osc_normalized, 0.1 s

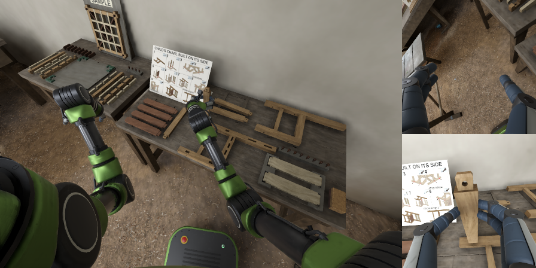R 735 74 1032, 89 -29 -36, -31 -95 0, 28, tips 0 -23 145, 12 21 145, -12 21 146. L 506 589 1053, 7 70 -71, 55 -62 -56, 116, tips 0 67 145, 12 -66 147, -12 -66 147. Base. Head 8 55. Camera 106 12 1630, 56 8 -82, 14 -99 0

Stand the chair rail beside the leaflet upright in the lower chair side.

[0.002, -0.001, -0.018, 0.000, 0.000, 0.000, 0.80, 0.000, 0.000, 0.000, 0.000, 0.000, 0.000, 0.000, 0.000, 0.000, 0.000, 0.000, 0.000, 0.000, 0.000, 0.000, -0.84, 0.000, 0.000, 0.000, 0.000, 0.000, 0.000, 0.000, 0.000, 0.000, 0.000, 0.000, 0.000, 0.000, 0.000]
